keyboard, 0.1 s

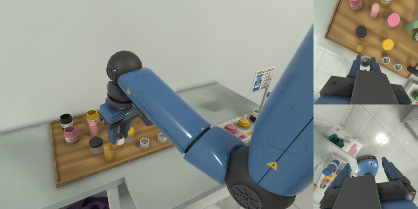R 665 270 692, 0 100 0, 97 0 -24, 94. L -107 374 459, -18 97 18, 71 0 70, 30. Base. Camera 475, 0 51 86, 100 -1 0

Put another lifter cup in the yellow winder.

L> d23 r2 w8 e3 x4
